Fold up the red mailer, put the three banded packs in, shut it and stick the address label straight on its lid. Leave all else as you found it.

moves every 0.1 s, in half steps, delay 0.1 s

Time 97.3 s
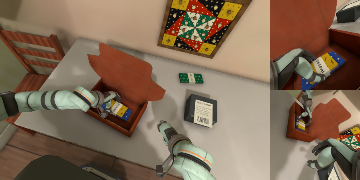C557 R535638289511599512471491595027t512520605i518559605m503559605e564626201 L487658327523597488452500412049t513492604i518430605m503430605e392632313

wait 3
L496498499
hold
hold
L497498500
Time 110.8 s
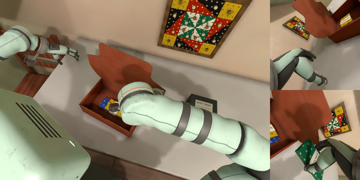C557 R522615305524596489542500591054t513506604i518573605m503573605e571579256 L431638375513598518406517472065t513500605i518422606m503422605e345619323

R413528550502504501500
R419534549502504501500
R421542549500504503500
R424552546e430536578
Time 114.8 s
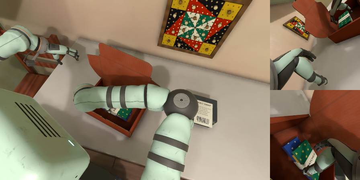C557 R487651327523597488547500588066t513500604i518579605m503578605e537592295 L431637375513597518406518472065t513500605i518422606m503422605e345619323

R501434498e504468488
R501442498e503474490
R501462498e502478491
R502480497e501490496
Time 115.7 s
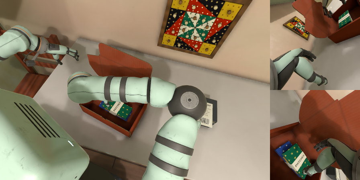C557 R487638327523597487547500588066t513500604i518579605m503578605e537582292 L431637375513597518406518472065t513500605i518422606m503422605e345619323

R501498498 L500498497
R501500498e500506503 Le504504501
Re500504500 L501498498e506502499
Re500502500 Le506498499
Re500504500 L501502496e507496498
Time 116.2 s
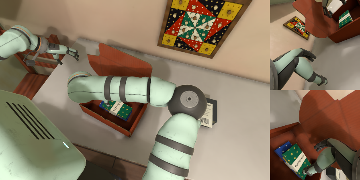C557 R487638327523597488547500588066t513500604i518579605m503578605e537582291 L431637375513597518406518472065t513500605i518422606m503422605e345618322

Re500504497 Le506494495
Re498500496 Le508490493
Re499502494 Le509492492
Re498502493 Le510490490
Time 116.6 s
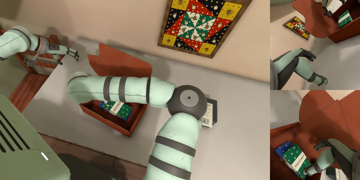C557 R487638327523597487547500588066t513500604i518579605m503578605e536581291 L431638375513597518406518472065t513500605i518422606m503422605e346616321

Re497502490 Le510488490
Re497502490 Le510488490
Re497500490 L502498497e510488490
Re496498489 Le510488490
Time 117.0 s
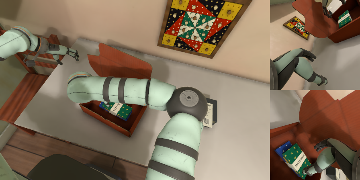C557 R487638327523597487547501588066t513500604i518579605m503578605e536579289 L431638375513597518406518472065t513500605i518422606m503422605e347613318

Re496498489 Le511488488
Re496498489 L500496497e511486488
Re496498489 Le510486490
Re496498489 Le510488493
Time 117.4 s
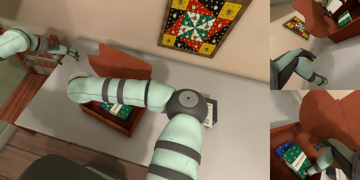C557 R487638327523597487547500588066t513500604i518579605m503578605e534578286 L431638375513598518406518472065t513500605i518422606m503422605e349609315

R501496498e496498492 L501494498e509490494
R501494498e498498493 Le508492496
Re499498494
L501494496
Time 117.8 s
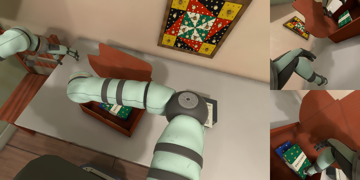C557 R487638327523597487547501588066t513500604i518579605m503578605e534577284 L431638375513598518406517472065t513500605i518422606m503422605e350607313

R501496496
hold
hold
hold
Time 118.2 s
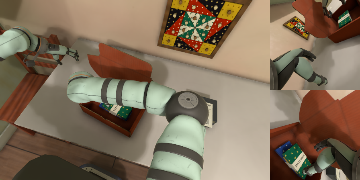C557 R487638327523597487547500588066t513500604i518579605m503578605e533577284 L431638375513598518406517472065t513500605i518422606m503422605e350606313

hold
B495504500
B484512500
L496494495 B472520500
B465525500
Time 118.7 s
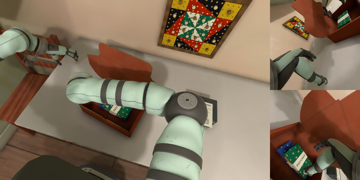C557 R485638326522597487547501588066t513500604i518579605m503578605e530576282 L429638374512598518406517472065t513500605i518422606m503422605e347606311

B465526501
B471521501
B484511500
hold
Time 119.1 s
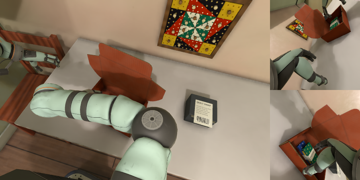C557 R466637315524596488547499588066t513500604i518579605m503578605e515576273 L410637362513597519406518472065t513500605i518422606m503422605e331606301

hold
hold
hold
hold
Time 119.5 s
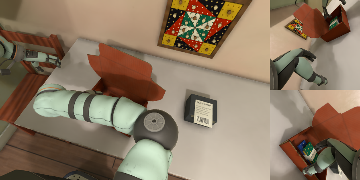C557 R469639316522597487547501588066t513500604i518579605m503578605e515577272 L413638364512598518406517472065t513500605i518422606m503422605e331606301

hold
hold
hold
hold
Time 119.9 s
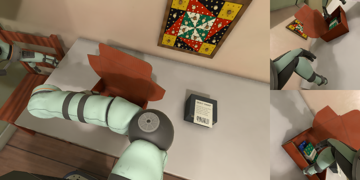C557 R467637315523597488547500588066t513500604i518579605m503578605e514576272 L411637363513597518406518472065t513500605i518422606m503422605e331606301

R504494498502500501500t500501500m500499500 L504496498
R516474499507500508500t500506500i500494500m500494500 L507492500495496494500t500494500i500505500m500506500
R530452503512500517500t500512500i500489500m500488500 L515486504487490488500t500489500i500511500m500511500
R548438506518498523500t500512500i500488500m500488500 L527484507482486484500t500489500i500511500m500512500
